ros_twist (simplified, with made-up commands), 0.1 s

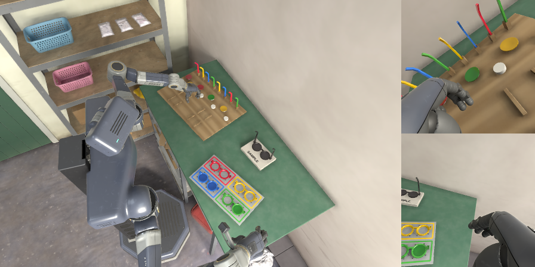R 421 -395 308, 1 39 -92, 100 6 3, 96, tips 15 -12 123, 21 106 124, 4 106 125, -13 107 122, -28 104 102. L 443 499 69, 0 -1 -100, -93 -36 1, 54, tips 15 -12 125, 24 -81 126, 7 -81 125, -10 -40 66, -21 -39 60. Base. Camera 214 -544 1274, 14 53 -83, 97 -26 0

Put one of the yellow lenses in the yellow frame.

right_twist: {linear: {x: 0.000, y: 0.000, z: 0.000}, angular: {x: 0.00, y: 0.00, z: 0.00}}
right_gripper: {position: 0.096}
right_thumb: {thumb_x: 0.000, thumb_y: 0.000, thumb_z: 0.000}
right_index: {index_x: 0.000, index_y: 0.000, index_z: 0.000}
right_middle: {middle_x: 0.000, middle_y: 0.000, middle_z: 0.000}
right_ring: {ring_x: 0.000, ring_y: 0.000, ring_z: 0.000}
right_little: {little_x: 0.000, little_y: 0.000, little_z: 0.000}
left_twist: {linear: {x: 0.033, y: 0.239, z: -0.001}, angular: {x: 0.01, y: -0.01, z: 0.51}}
left_gripper: {position: 0.054}
left_thumb: {thumb_x: 0.000, thumb_y: 0.000, thumb_z: 0.000}
left_index: {index_x: 0.000, index_y: 0.000, index_z: 0.000}
left_middle: {middle_x: 0.000, middle_y: 0.000, middle_z: 0.000}
left_ring: {ring_x: 0.000, ring_y: 0.000, ring_z: 0.000}
left_little: {little_x: 0.000, little_y: 0.000, little_z: 0.000}
cmd_vel: {linear: {x: 0.000, y: 0.000}, angular: {z: 0.00}}
